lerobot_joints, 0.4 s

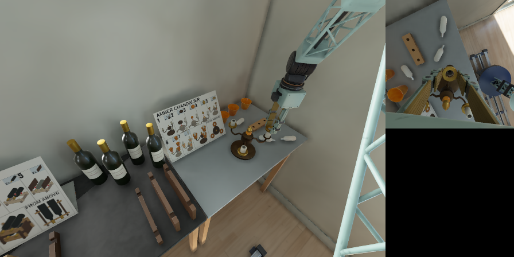R joints 0 37 104 0 39 70, 784 2 194, 0 0 -100, -94 -34 0, 50. Torso joints 146. Base. Camera 59 233 780, 69 20 -69, 28 -96 0
{"j1.pos": -0.1, "j2.pos": 36.6, "j3.pos": 104.3, "j4.pos": 0.2, "j5.pos": 39.3, "j6.pos": 70.4, "grip.pos": 28, "t1.pos": 146.0, "forward.pos": 0.0, "left.pos": 0.0, "turn_left.pos": 0.0}

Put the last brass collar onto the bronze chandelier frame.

{"j1.pos": -0.1, "j2.pos": 37.2, "j3.pos": 104.6, "j4.pos": 0.2, "j5.pos": 38.4, "j6.pos": 70.4, "grip.pos": 27, "t1.pos": 146.0, "forward.pos": 0.2, "left.pos": -0.2, "turn_left.pos": 0.0}
